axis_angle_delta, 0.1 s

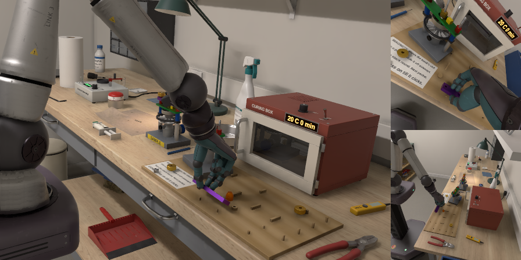R 458 -39 50, -17 0 -99, 99 0 -17, 15, tips 15 33 123, 24 62 125, 6 64 125, -10 40 58, -21 40 53. Base. Camera -97 -702 456, 58 75 -31, 80 -59 7

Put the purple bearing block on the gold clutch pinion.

position: 0.0 0.0 0.5; gripper: 0.0; thumb: 0.1 1.0 -0.3; index: -0.1 -0.5 -0.1; middle: 0.0 -0.9 -0.3; ring: 0.0 0.1 -0.1; little: 0.0 0.1 -0.1
base: 0.0 0.0 0.0
